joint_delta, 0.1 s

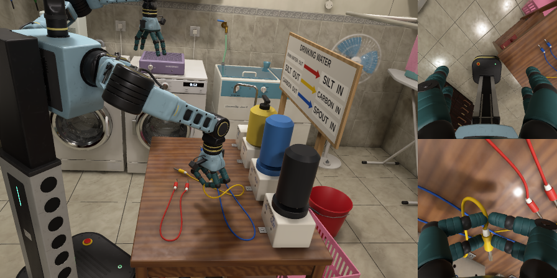R joints 73 129 -103 120 -93 61 88, 187 -538 59, 2 0 -100, 14 99 1, 0, tips 19 -7 107, 19 8 107, -19 12 107, -19 -11 108. L joints 123 10 -97 73 -58 98 -26, 454 -6 374, 0 0 -100, 0 -100 0, 112, tips 19 66 131, 19 -66 131, -19 -66 131, -19 66 131. Torso joints 719. Base. Camera -528 -985 652, 75 49 -45, 58 -81 8

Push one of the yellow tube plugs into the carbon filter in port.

R518503468385540488649501t500512491i500483485m500483485r500517485 L500500500500500500500500 B500500500
